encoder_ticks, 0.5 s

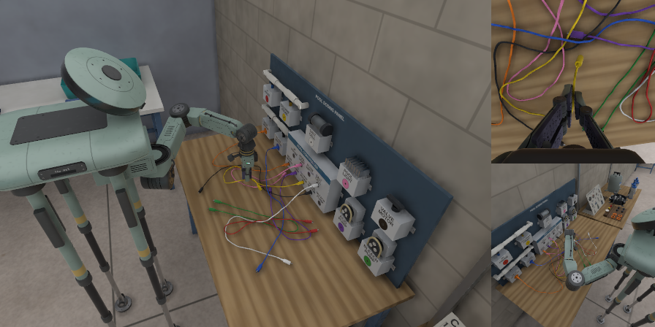R joints -67 99 80 125 -103 -93 -47, 613 24 102, 1 0 -100, -21 -98 0, 3. Torso joints 618. Base. Camera 216 -988 1072, 28 72 -63, 93 -36 0
1285,3173,2954,3468,880,990,1516,3,618,0,0,2048

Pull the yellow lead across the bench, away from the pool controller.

1205,3176,2903,3564,805,951,1490,0,619,0,0,2048
